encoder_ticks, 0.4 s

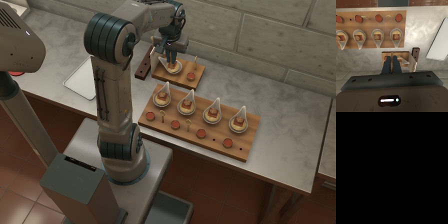R joints -14 4 -17 122 1 53 -8, 431 -15 261, 2 0 -100, -7 100 0, 7. Torso joints 555. Base. Camera -364 -349 1279, 49 22 -85, 39 -92 -1
1892,2094,1857,3441,2064,2649,1957,7,555,0,0,2048

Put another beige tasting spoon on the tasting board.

1994,2058,1754,3545,2053,2587,2262,5,555,0,0,2048
